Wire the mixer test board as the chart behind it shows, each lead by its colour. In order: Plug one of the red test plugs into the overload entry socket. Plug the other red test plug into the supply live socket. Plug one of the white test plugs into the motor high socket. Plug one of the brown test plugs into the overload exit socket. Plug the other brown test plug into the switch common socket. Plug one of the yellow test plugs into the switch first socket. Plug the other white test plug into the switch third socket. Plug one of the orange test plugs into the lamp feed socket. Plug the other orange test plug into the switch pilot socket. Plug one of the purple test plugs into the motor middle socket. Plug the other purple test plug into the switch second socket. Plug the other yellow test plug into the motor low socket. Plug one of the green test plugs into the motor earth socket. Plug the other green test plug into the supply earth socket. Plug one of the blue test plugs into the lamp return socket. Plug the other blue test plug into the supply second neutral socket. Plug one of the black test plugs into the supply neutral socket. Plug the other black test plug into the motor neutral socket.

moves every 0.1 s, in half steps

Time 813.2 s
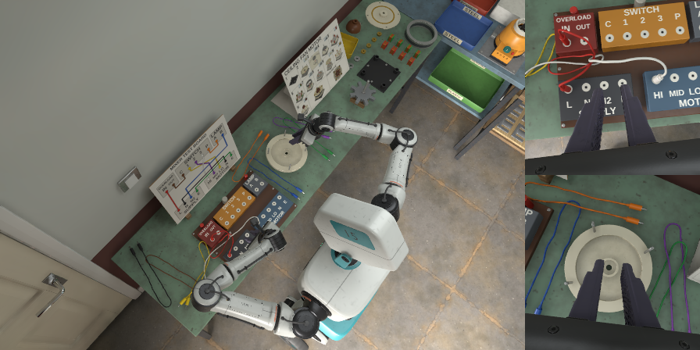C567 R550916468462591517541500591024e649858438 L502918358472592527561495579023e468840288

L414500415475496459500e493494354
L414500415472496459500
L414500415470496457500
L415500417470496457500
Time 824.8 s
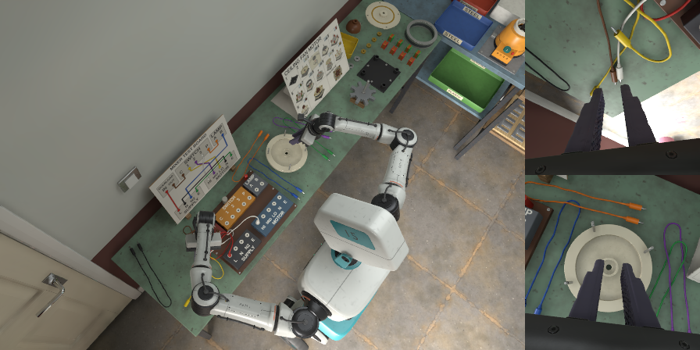C567 R550917468462591518542500591024e649858438 L455930329491585448598516510024e469848293

L482578487468514467500
L488562492481508479500
L493540495492504493500
L496518498
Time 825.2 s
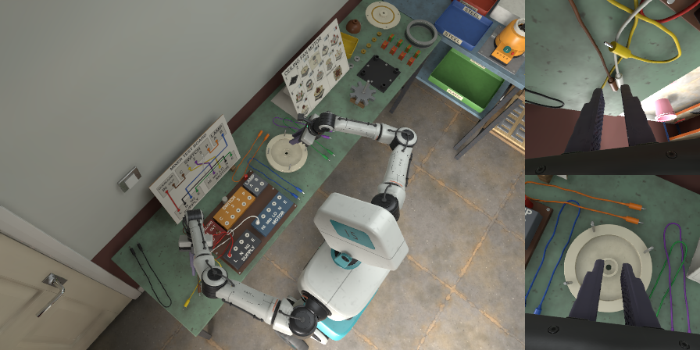C567 R550917468462591518541500591024e649858438 L452943326502576435600499503024e475861306

L497506500
hold
hold
L503502485500500500489
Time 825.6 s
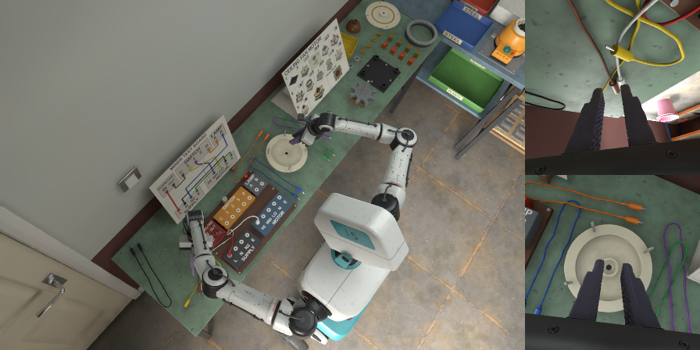C567 R550917468462591517541500591024e649858438 L452944326501576435600500502024e475861306

L504504466497498500500e489490473
L504508445494490499500e485494466
L507514432492486499500
L507522430489484499500
